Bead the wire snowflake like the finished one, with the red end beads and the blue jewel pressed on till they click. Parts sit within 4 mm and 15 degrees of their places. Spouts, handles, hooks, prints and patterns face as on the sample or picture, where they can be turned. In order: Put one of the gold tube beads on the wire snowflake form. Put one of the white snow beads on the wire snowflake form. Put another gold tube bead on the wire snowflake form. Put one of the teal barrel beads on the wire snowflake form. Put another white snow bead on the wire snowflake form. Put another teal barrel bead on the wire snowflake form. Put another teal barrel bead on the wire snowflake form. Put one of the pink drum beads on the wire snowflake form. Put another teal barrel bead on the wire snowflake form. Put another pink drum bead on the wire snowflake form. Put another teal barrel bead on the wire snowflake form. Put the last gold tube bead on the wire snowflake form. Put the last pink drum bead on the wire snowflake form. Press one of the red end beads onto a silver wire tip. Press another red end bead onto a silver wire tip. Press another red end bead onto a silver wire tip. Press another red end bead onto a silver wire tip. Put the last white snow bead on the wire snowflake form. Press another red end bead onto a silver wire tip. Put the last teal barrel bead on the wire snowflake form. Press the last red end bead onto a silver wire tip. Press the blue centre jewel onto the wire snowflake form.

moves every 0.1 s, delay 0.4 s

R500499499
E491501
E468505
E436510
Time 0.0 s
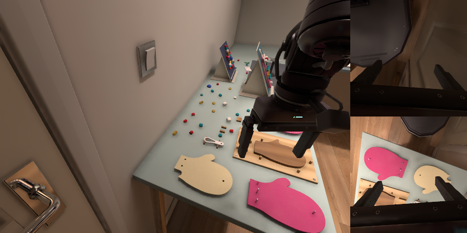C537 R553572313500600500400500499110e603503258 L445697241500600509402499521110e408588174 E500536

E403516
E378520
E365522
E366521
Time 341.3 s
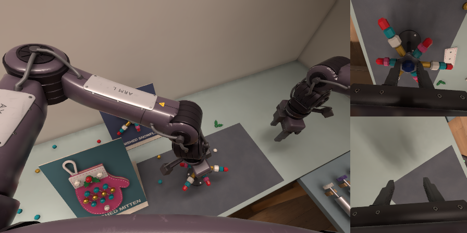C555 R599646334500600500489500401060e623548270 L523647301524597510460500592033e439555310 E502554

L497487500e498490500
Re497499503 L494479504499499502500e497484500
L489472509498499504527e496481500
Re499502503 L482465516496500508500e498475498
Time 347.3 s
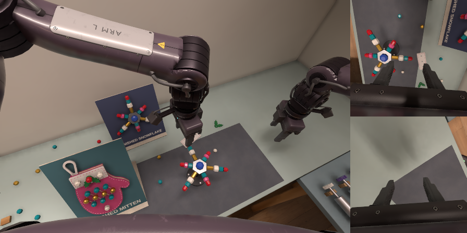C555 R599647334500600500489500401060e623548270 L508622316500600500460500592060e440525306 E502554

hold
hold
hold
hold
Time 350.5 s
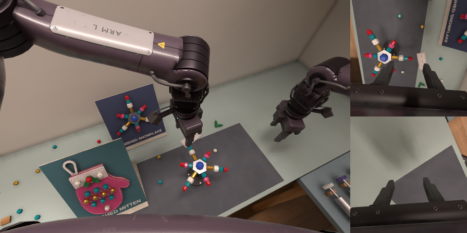C555 R599647334500600500489500401060e623548270 L508622316500600500460500592060e440525306 E502554

done
